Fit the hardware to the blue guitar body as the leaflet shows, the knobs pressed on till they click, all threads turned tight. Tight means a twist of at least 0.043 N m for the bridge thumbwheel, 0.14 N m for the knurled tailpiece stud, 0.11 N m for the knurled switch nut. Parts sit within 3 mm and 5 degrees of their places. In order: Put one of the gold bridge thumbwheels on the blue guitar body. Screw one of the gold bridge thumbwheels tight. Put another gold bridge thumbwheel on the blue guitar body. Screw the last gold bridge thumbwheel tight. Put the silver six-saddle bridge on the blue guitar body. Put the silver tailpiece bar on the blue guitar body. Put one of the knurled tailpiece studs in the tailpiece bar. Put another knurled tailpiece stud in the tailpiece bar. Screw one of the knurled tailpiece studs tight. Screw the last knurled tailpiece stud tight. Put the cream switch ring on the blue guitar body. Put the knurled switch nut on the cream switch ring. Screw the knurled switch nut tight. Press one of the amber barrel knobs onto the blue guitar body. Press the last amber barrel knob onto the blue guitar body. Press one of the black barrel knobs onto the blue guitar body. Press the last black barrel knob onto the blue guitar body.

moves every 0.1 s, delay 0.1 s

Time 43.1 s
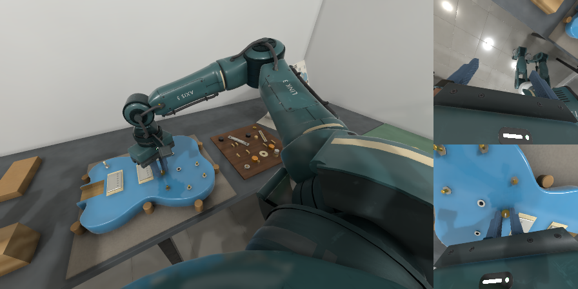C539 R455592327500600500439500421018e525516345 L389521209500600500572500570110e426484146 E457539

R499500500500558500500
R499500500500557500500
R500500499500558500500e498490496
R500500499500554500500
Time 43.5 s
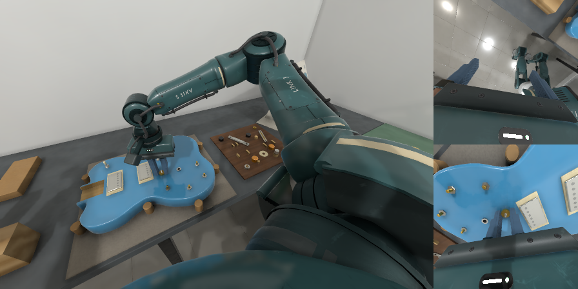C539 R455592327500600500400500494018e525513344 L389521209500600500572500570110e426484146 E457539

R500500500500535500500
hold
hold
R500500500500501500500
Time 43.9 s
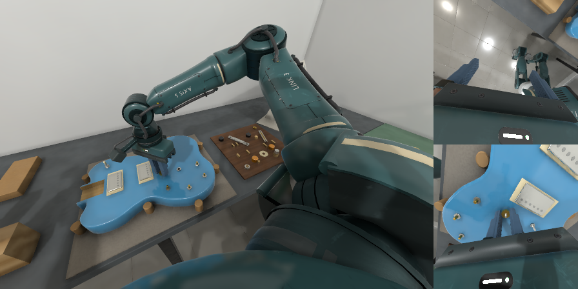C539 R455592327500600500406500534018e524510342 L389521209500600500572500570110e427484146 E457539

hold
hold
R500500500500517500500
R500500500500532500500
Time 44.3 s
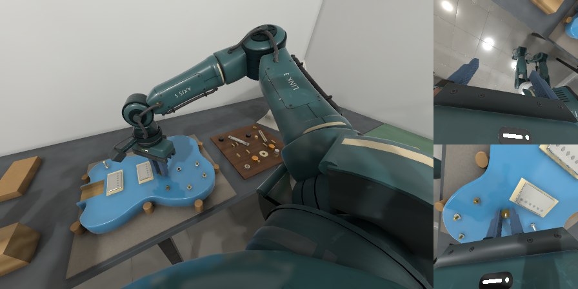C539 R455592327500600500407500538018e524510342 L389521209500600500572500570110e427484146 E457539

R500500500500525500500
hold
hold
hold
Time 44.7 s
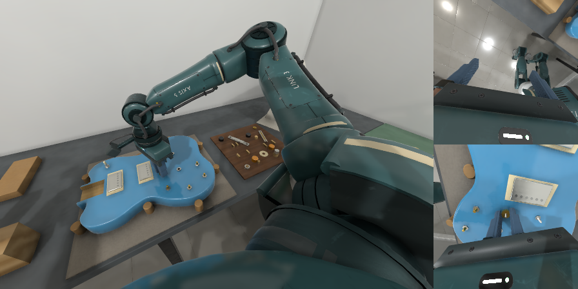C539 R455592327500600500421500562018e524509342 L389521209500600500572500570110e427484146 E457539

R500500500500500500510
R500500500500500500509
hold
hold
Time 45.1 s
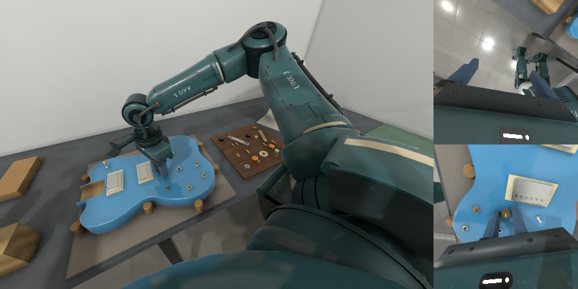C539 R455592327500600500421500562027e524509342 L389521209500600500572500570110e426484146 E457539

R500497500
R500491500
R504481504500498500500e509491498
R511473510500493500503e519489498
R521475519500486501500
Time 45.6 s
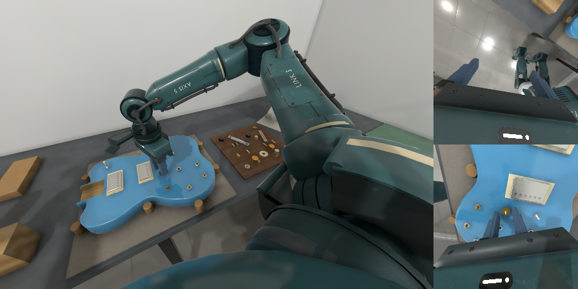C539 R456588328500600500421500561027e525508341 L389521209500600500572500570110e427484146 E457539

R533487530500479500500
R542496538500473500500
R544500539500471500500
R544501539500469500500
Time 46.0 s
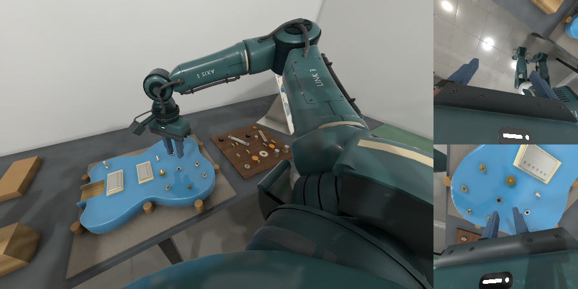C539 R468581340500600500407500536030e542509343 L389521209500600500572500570110e426484146 E457539

R543501539501467499500
R543500539501466499500
R543500540501465500500
R544500540501464500500
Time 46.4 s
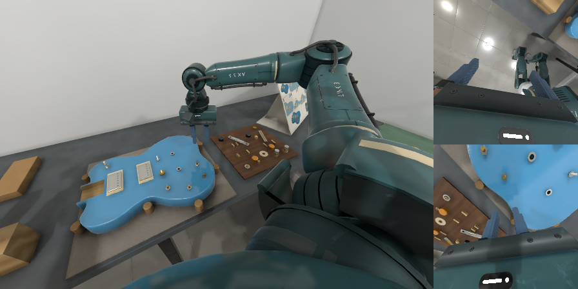C539 R487581356500600500401500489030e561518343 L389521209500600500572500570110e426484146 E457539

R544500539501463500500
R543500539501463500500
R543501539501463499500
R543501539501464499500
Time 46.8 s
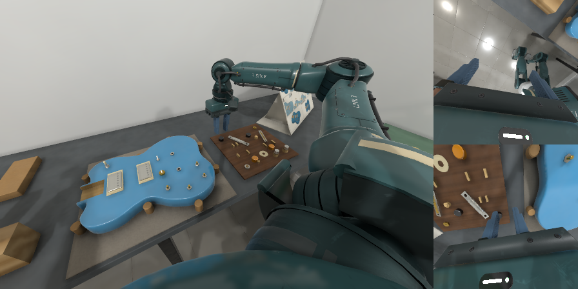C539 R506581374499600500420499440030e573526339 L389521209500600500572500570110e426484146 E457539

R543500539500464500500
R543500539500465500500
R543500539501466500500
R543502539501467500500e498497500
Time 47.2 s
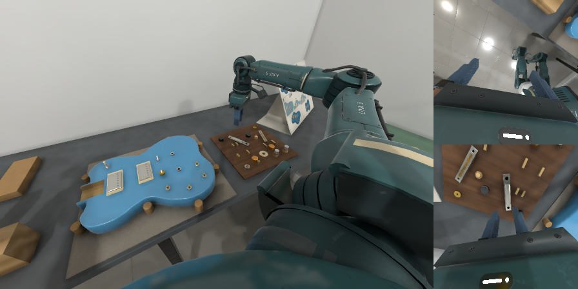C539 R524581390499600499460499408030e577529338 L389521209500600500572500570110e426484146 E457539

R542506539501469500500
R537513535502472500500
R529524527501476499500
R519526519501482499500
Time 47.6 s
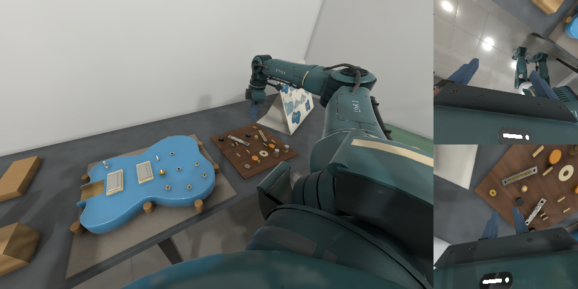C539 R542584407499600499504499400030e575529339 L389521209500600500572500570110e427484146 E457539

R510520512501489500500
R505512506501494500500
hold
hold
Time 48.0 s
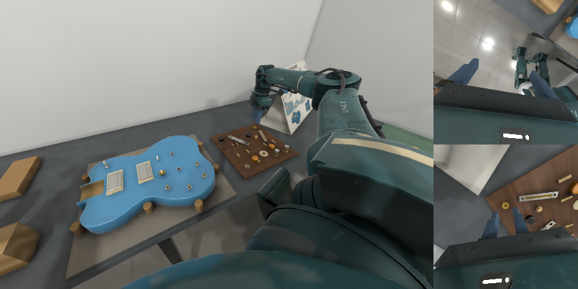C539 R548592412500600500523500403030e571531341 L389521209500600500572500570110e427484146 E457539

hold
R500500500
hold
R500505500
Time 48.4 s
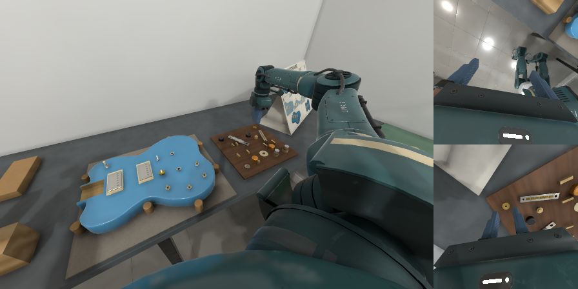C539 R548592412500600500523500403030e571531341 L389521209500600500572500570110e427484146 E457539

R500511500
R500518500
R500521500
R500518500
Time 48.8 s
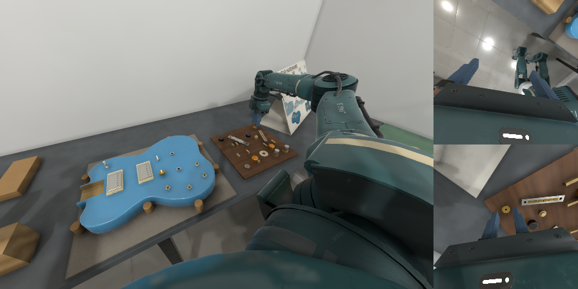C539 R548598412500600500523500403030e571532341 L389521209500600500572500570110e427484146 E457539

R500512500
R500506500
hold
hold
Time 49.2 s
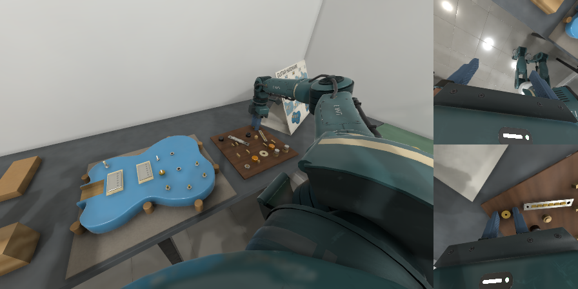C539 R548603412500600500523500403030e571534342 L389521209500600500572500570110e427484146 E457539

R500499500500500500470
hold
hold
hold
hold
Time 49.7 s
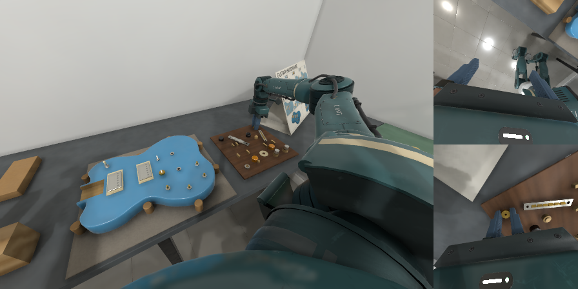C539 R548602412500600500523500403018e571534342 L389521209500600500572500570110e427484146 E457539

hold
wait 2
R500494500
R500485500500499500500
R499472499500495500500
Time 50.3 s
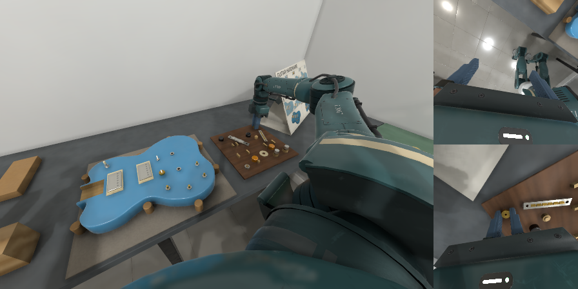C539 R548601412500600500523500403018e571534342 L389521209500600500572500570110e427484146 E457539

R496461497500489500500
R485458490500481500500
R472462481500475500500
R460476474500471500500
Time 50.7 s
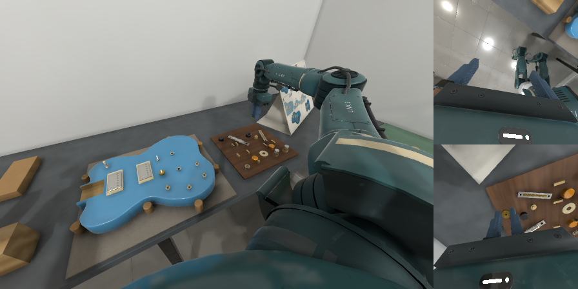C539 R543585409500600500543500410018e573530340 L389521209500600500572500570110e426484146 E457539

R454491469500469500500
R451499467500467500500
R451500467499466500500e493494503
R450500467499465500500e488491505
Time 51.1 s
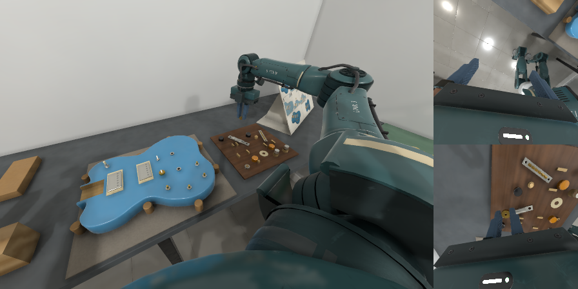C539 R524581396500600501580500439018e574529339 L389521209500600500572500570110e427484146 E457539

R450500468500464500500
R451501468500463500500
R451500467500463500500
R451500467500463501500
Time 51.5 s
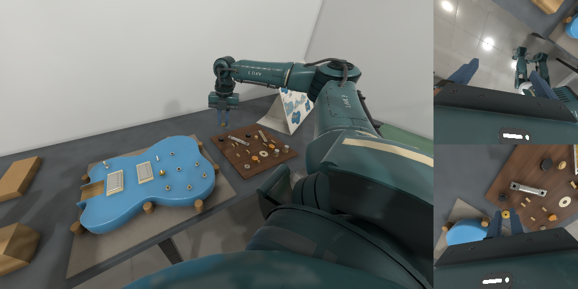C539 R503581382501600500599499490018e568526342 L389521209500600500572500570110e426484146 E457539

R451500468499463501500e471490508
R451500468499464500500e465489508
R451499468500465500500e464492507
R450500467500465500500e462493505
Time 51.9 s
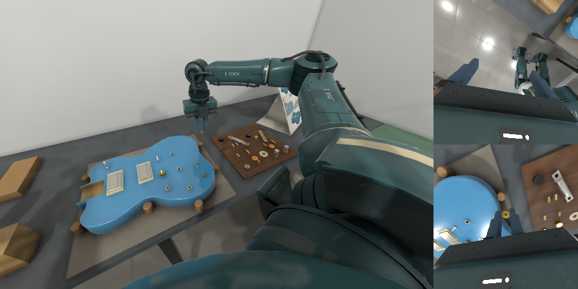C539 R482581368501600500590499543018e555522345 L389521209500600500572500570110e426484146 E457539

R451500468500467501500e459492503
R451500468500468501500
R452500468500470501500
R456503471500474500500
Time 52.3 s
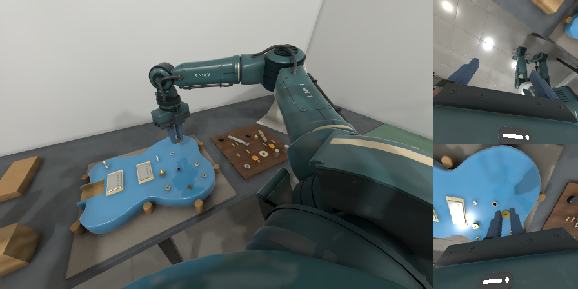C539 R461581354500600500559500581018e538519347 L389521209500600500572500570110e427484146 E457539

R462506475500479500500
R474509483500486500500
R486509491500492501500
R495506497500496501500
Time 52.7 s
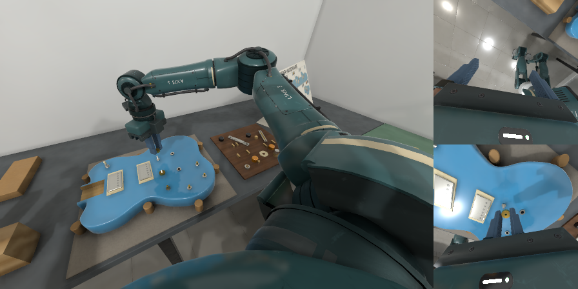C539 R447584344501600500535500594018e522520345 L389521209500600500572500570110e427484146 E457539

hold
hold
hold
R500502500
R500504500
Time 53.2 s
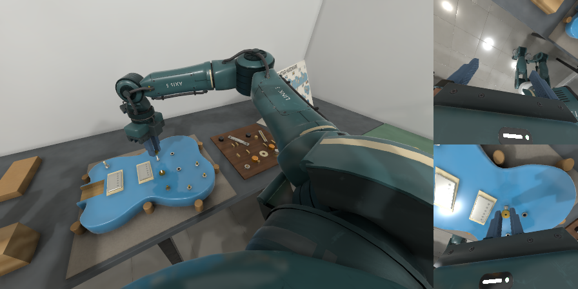C539 R446585344500600500532500595018e521521345 L389521209500600500572500570110e427484146 E457539

R500506500
R500507500
R500507500
R500505500
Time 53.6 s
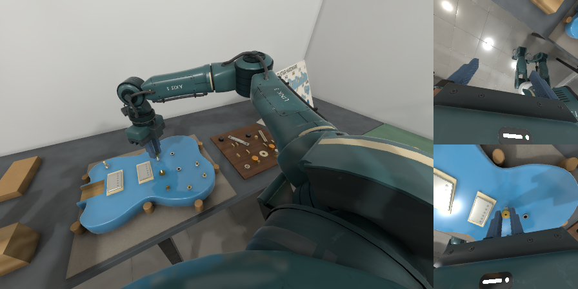C539 R446588344500600500532500595018e521522345 L389521209500600500572500570110e426484146 E457539

hold
hold
hold
R500503500
R500506500
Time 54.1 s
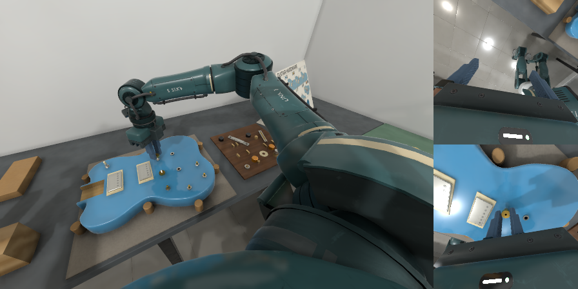C539 R446588344500600500532500595018e521523346 L389521209500600500572500570110e426484146 E457539

R500508500
R500508500
hold
R500502500
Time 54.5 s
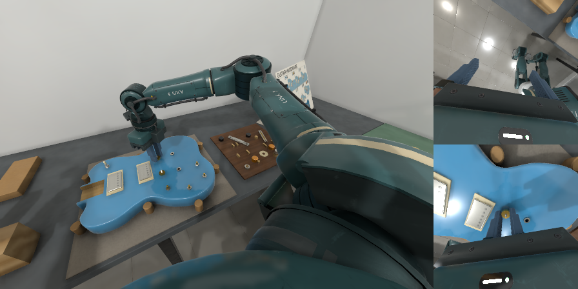C539 R446591344500600500532500595018e520524346 L389521209500600500572500570110e426484146 E457539

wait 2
R500502500500524500500e499496499
R500502500500548500500
R500502500499558500500
R500502500499558500500e498493498
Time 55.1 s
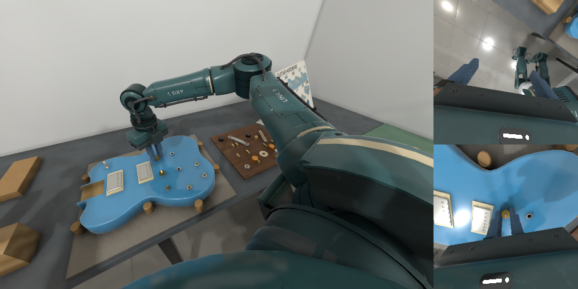C539 R446591344500600500562500578018e520523346 L389521209500600500572500570110e426484146 E457539

R500502500499558500500
R499502499499559500500
R499502499499559500500
R499501499499559500500e497492497
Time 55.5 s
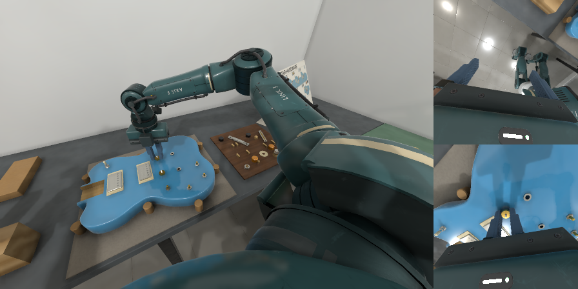C539 R446591344500600500600500505018e520520345 L389521209500600500572500570110e426484146 E457539

R499501499500559500500
R498501499500559500500
R498501499499559500500
R498501499499558500500e497492497
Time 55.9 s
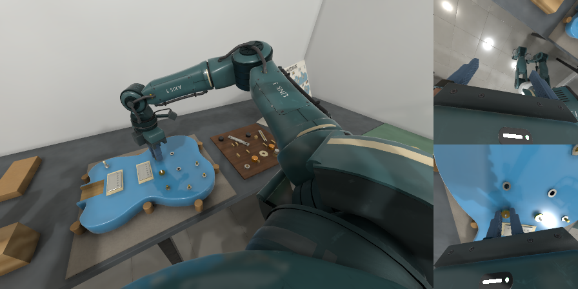C539 R446591344500600500569500427018e519517344 L389521209500600500572500570110e426484146 E457539

R498501500500559500500
R498501500500559500500
R498501500500558501500e497491496
R497501500500558501500
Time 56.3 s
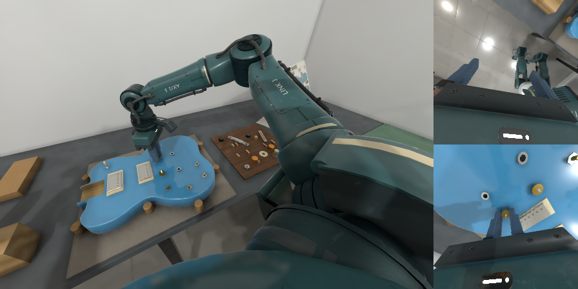C539 R446591344501600500490500401018e518514343 L389521209500600500572500570110e426484146 E457539

R498501500500559500500e499498499
R498501501500559500500
R498501501500559501500e500500500
R498501501500559501500e500501500
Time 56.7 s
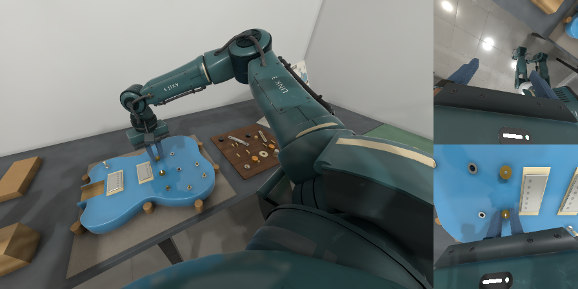C539 R446592344501600500418500442018e517512341 L389521209500600500572500570110e426484146 E457539

R498501501500559500500
R498501501500559500500e500501500
R499501501500559500500
R499501501500559500500
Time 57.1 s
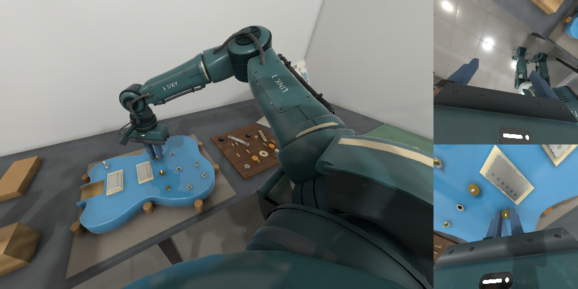C539 R446591344501600500403501524018e517511341 L389521209500600500572500570110e426484146 E457539

R499501501500559500500
R499500501500554500500
R499500500500535500500
hold
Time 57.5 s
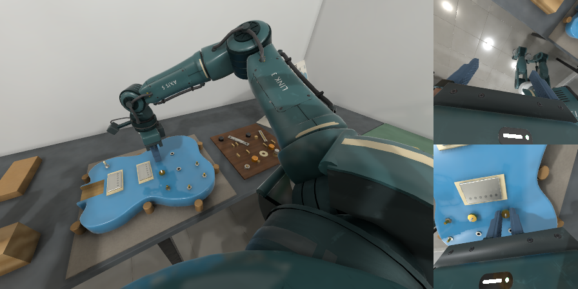C539 R446591344500600500453500588018e516509340 L389521209500600500572500570110e426484146 E457539

hold
hold
R499500500500500500510
R499500500500500500508
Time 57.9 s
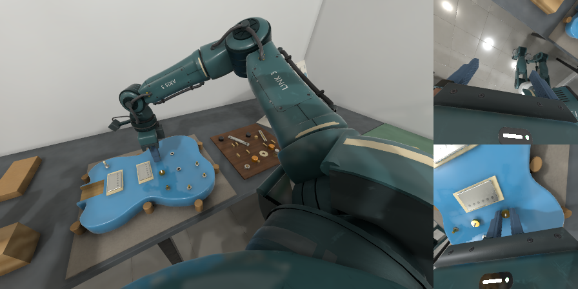C539 R446591344500600500464500593018e516508339 L389521209500600500572500570110e426484146 E457539

hold
hold
R501500500500487500500
R501500500500464501500
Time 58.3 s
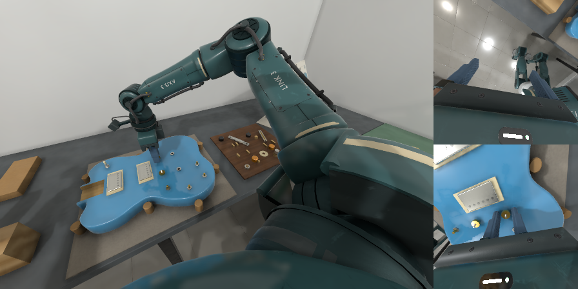C539 R446591344500600500462500592026e516508339 L389521209500600500572500570110e427484146 E457539

R500501501500448501500
R500501500500443500500
R500500500501441500500
R500500500501441500500
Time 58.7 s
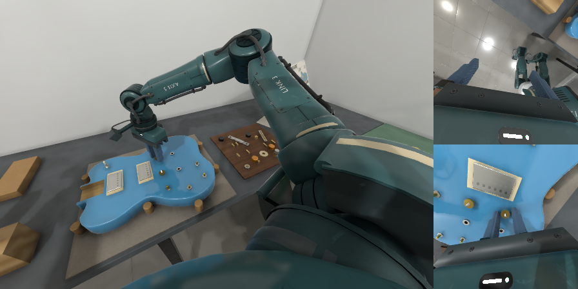C539 R446591344500600500409500542026e518512342 L389521209500600500572500570110e427484146 E457539

R500500500500441500500
R500500500500442500500e502506503
R500500501500442500500
R500500500501441500500
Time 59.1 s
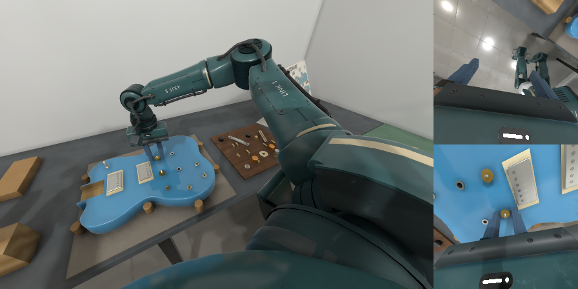C539 R446592344500600500410500457026e519516343 L389521209500600500572500570110e426484146 E457539

R501500500500441501500
R501500500500441501500e503505502
R500500500501441500500
R500500500501442500500
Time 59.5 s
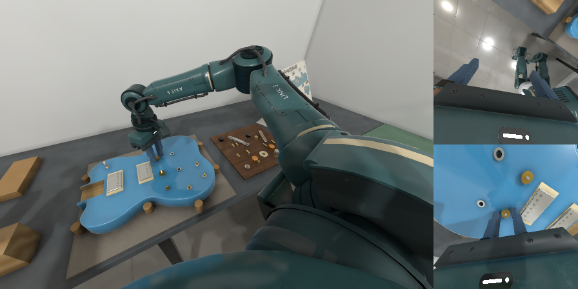C539 R446592344500600500474500403026e520519344 L389521209500600500572500570110e426484146 E457539

R500500500500442500500
R500500500500441500500
R500500500500441500500e501504501
R500500500500441500500
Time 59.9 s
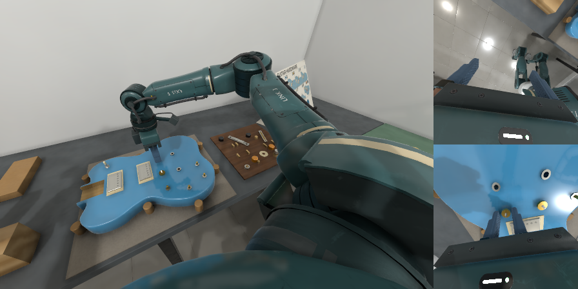C539 R446591343500600500557500418026e520522345 L389521209500600500572500570110e426484146 E457539

R500500500500442500500
R500500500500442500500
R500500500500441501500e501503501
R500500500500441501500
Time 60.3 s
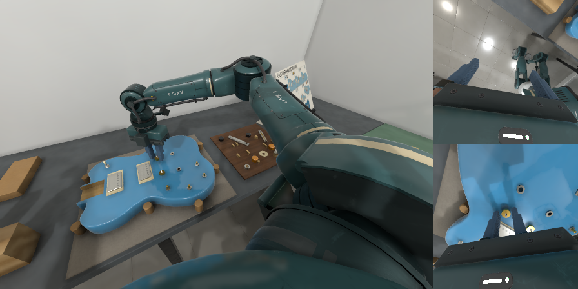C539 R446591343500600500599500490026e520524346 L389521209500600500572500570110e426484146 E457539

R500500500501441500500
R500500500501441500500
R501500500500441500500
R500500500500442500500e500501500
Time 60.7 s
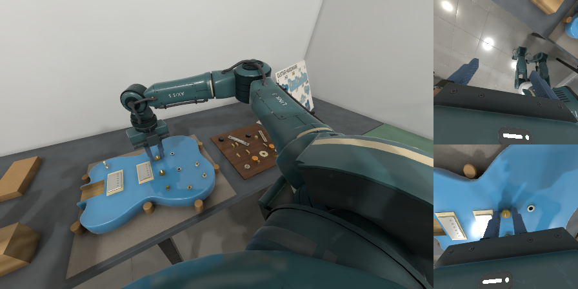C539 R446591344500600500572500570026e521526346 L389521209500600500572500570110e427484146 E457539

R500500500501455500474
R500500500500477500500
hold
hold
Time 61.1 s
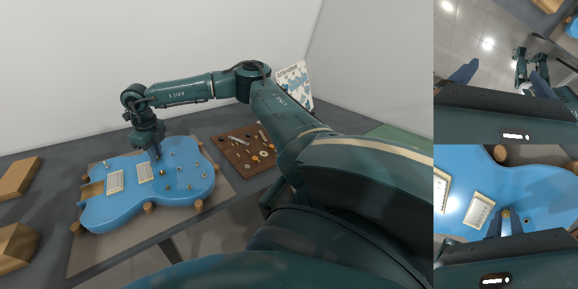C539 R446591344500600500527500596018e521527346 L389521209500600500572500570110e427484146 E457539

R500500500500514500500
R500500500500537500500
R500500500500553500500
R500500500500558500500
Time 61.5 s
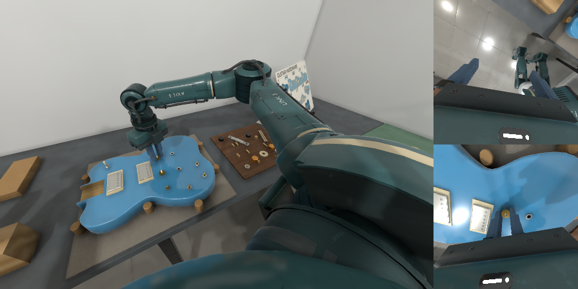C539 R446591344500600500559500581018e521527346 L389521209500600500572500570110e426484146 E457539

R500500500499560500500e499494499
R500500500499560500500
R500500500500559500500
R500500500500559500500
